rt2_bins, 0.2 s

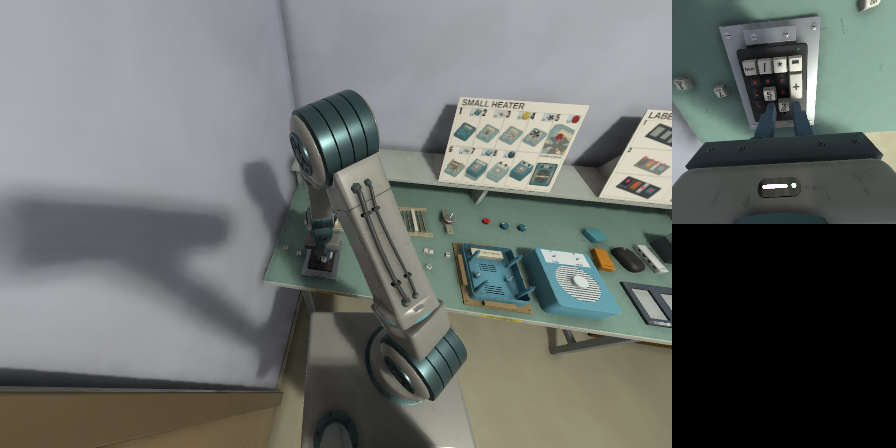R 389 200 53, -2 0 -100, -14 -99 0, 23. Base. Camera -3 151 767, 60 1 -80, 1 -100 0

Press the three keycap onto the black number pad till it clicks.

0 128 128 128 128 126 129 201 128 128 128
